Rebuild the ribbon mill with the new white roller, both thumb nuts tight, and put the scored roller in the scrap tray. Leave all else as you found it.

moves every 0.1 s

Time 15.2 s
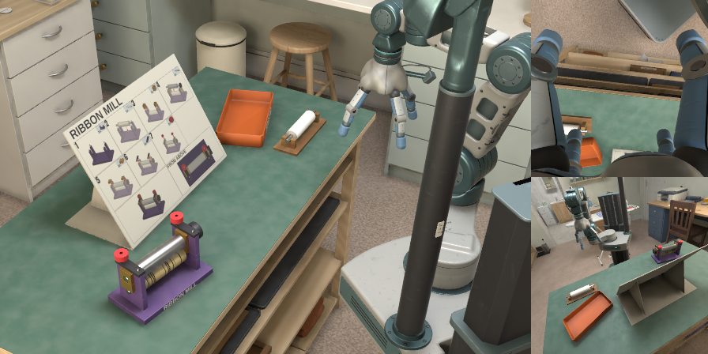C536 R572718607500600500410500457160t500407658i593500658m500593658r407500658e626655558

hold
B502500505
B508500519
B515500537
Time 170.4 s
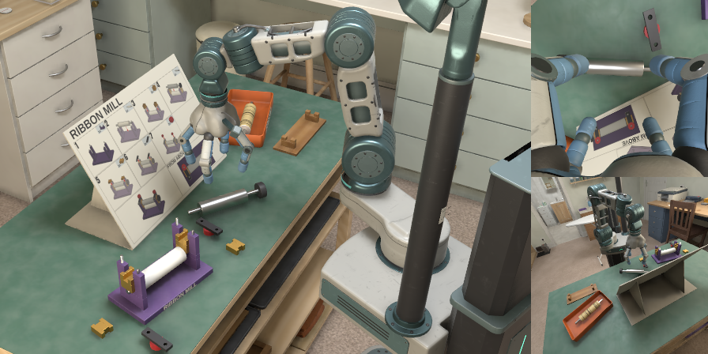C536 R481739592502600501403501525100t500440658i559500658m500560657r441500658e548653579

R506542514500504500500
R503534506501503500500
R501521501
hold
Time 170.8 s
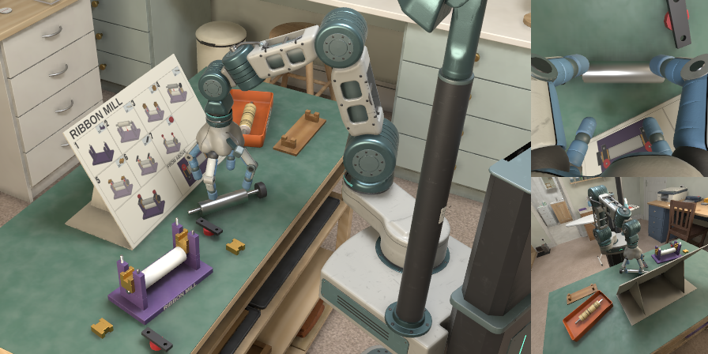C536 R483754596502600501404502529100t500440658i559500658m500560657r441500658e544655582

R500501500
hold
hold
R503507495t500512500i489500500m500488501r512500500
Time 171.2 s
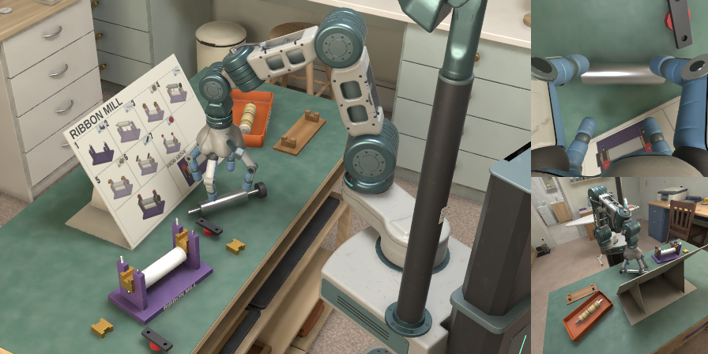C536 R483754596501600501404501529100t500441658i559500658m500559657r441500658e544655582

R505515490m500488501
R504522491t500512500i488500500m500488500r512500500
R502524496t500512500i487500500m500487500r513500500
R501521499t500513500i487500500m500487500r513500500
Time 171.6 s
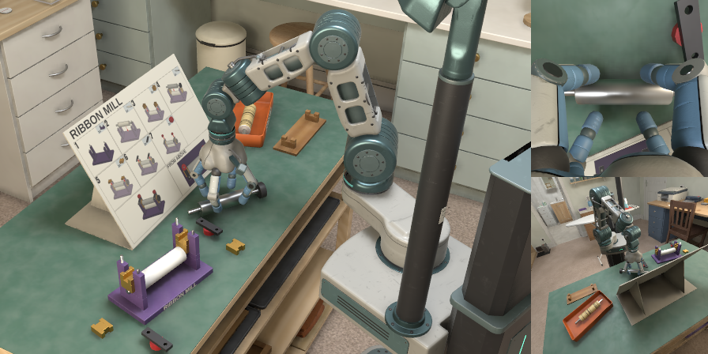C536 R484763593502600501404501529067t500458658i544500658m500543658r457500658e541656582

R500515499t500513500i487500500m500487500r513500500
R500508499t500513499i486500499m500487499r513500499
Rt500503498i495500498m500495498r504500498
Rt500508496i487500494m500486494r514500494
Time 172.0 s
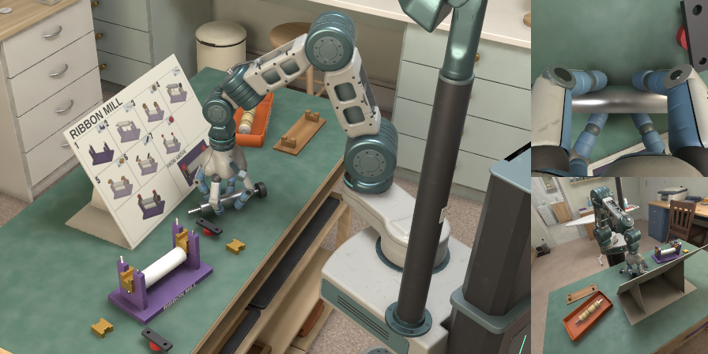C536 R484766593502600501404501529050t500466657i534500658m500535658r465500658e539657582

Rt500515493i477500489m500476489r524500489
Rt500518492i473500487m500472487r528500487
R500497500t500517493i475500488r527500488
R500488500i475500489
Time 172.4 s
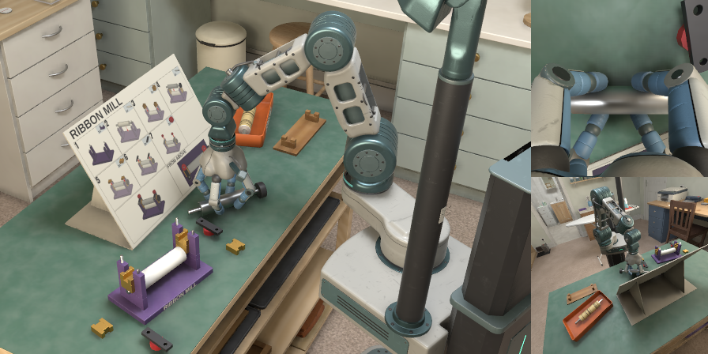C536 R484766593502600501404501529046t500468656i532500656m500533657r466500657e539657582

R500476500500499500500t500516494
R499462497500497500500
R497452493500496500500
R493450485500495500500
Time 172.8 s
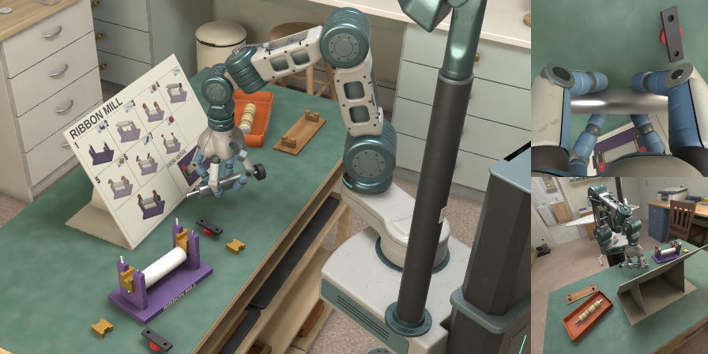C536 R483750591501600501403501525046t500468656i532500656m500533657r467500657e546654580

R489454477500494500500
R484466466500493500500
R481477458499493500500
R479485453499493500500
